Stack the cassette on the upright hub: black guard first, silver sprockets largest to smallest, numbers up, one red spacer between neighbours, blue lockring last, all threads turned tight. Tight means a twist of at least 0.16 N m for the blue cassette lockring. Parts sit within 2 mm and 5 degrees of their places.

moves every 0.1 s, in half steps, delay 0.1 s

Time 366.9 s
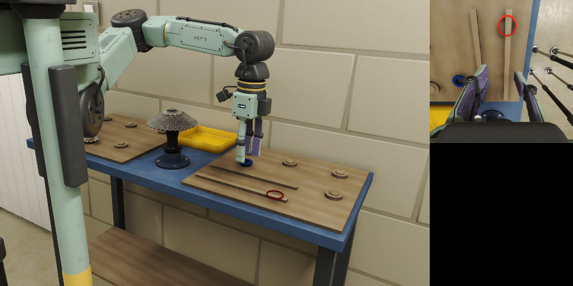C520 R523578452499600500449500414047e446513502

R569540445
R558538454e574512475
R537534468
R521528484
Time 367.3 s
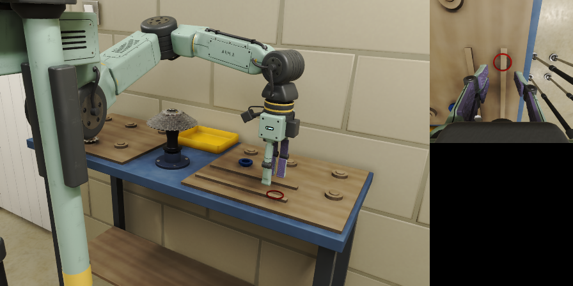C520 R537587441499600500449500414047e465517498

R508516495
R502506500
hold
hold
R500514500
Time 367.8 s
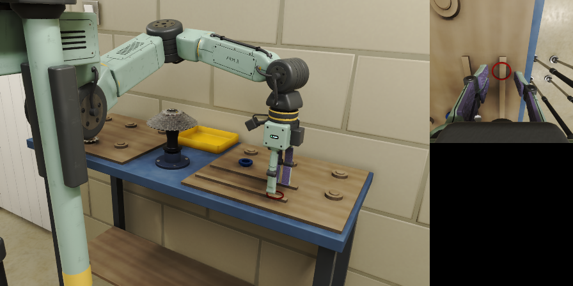C520 R539590440500600500449500414047e469518497

R500526498
R500526498
R500516500
hold
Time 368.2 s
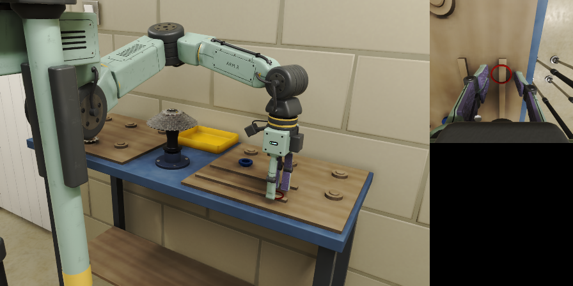C520 R539594440500600500449500414047e470521497

hold
R502500500502500500488
hold
R500500500500500500500
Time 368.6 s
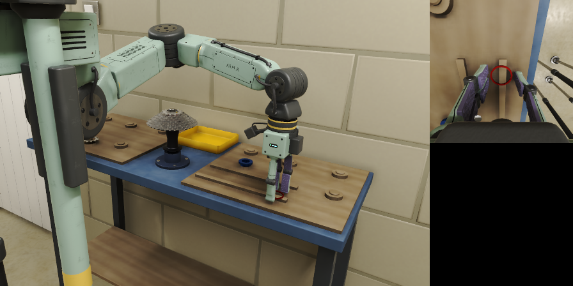C520 R539595440500600500449500414047e470521497

hold
hold
hold
R500498500
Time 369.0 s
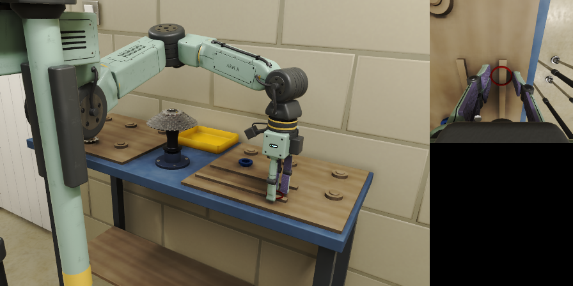C520 R539595440500600500449500414040e470521497

R500486500
R498472502
R485458511e474474504
R468450525e455470510
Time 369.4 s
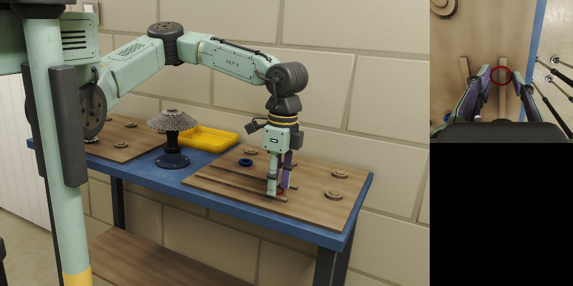C520 R538591440500600500449500414040e469520497

R450450543e431474519
R435454553e414488526
R429456557e409518533
R426456561e404524529
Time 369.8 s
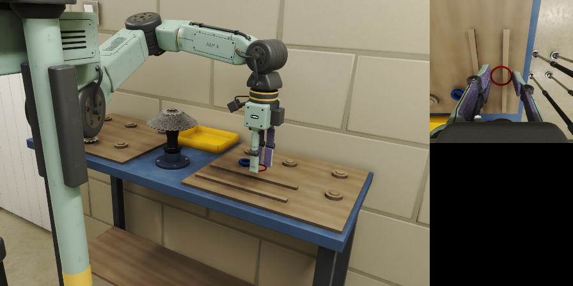C520 R527580450501600500449501414040e455515501

R428458561e405510517
R426456561e400500510
R427456559e402498503
R427458559e399484492
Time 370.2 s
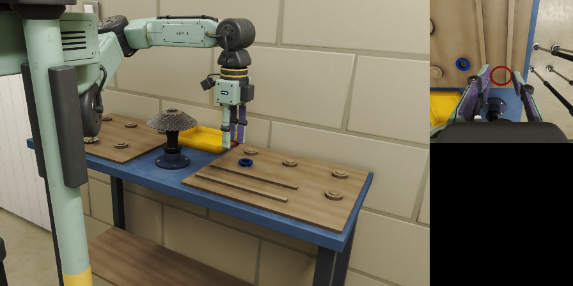C520 R511570462501600500449501414040e434518505

R426458561e398486486
R427458559e406500485
R426460561e410508483
R426464561e416512480
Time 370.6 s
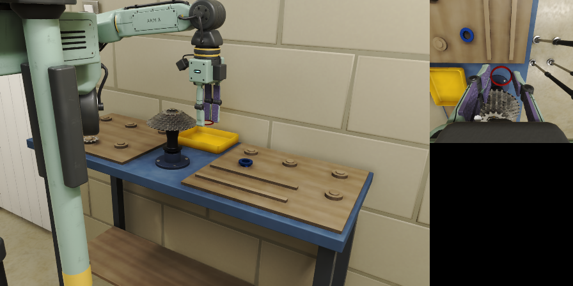C520 R495561475501600500449500414040e412516502

R424472566e413504470
R426484563e412488458
R435496555e423480455
R450502541e445492467
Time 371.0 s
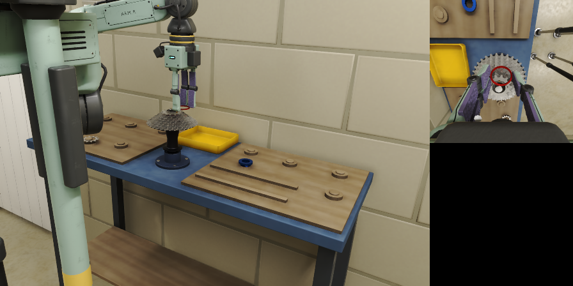C520 R479556488500600500449500414040e393517496

R470508525
R487512511
hold
R500502500
